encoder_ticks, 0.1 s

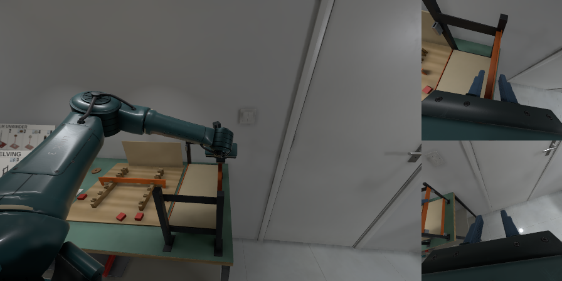R joints 66 80 -18 127 -91 91 32, 406 -326 449, 75 14 -65, 21 -98 2, 40. L joints 112 34 -119 102 -123 70 96, 595 194 243, 67 23 -70, 32 -95 -1, 32. Torso joints 474. Base. Head 23 27. Camera 114 36 572, 82 35 -45, 39 -92 0
2804,2955,1849,3496,1008,3079,2406,40,3323,2436,698,3214,650,2846,3144,32,474,0,0,2048,2310,2354

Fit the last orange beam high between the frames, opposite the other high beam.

2805,2953,1848,3496,1007,3081,2407,40,3367,2462,722,3208,702,2880,3098,32,474,0,0,2048,2309,2354
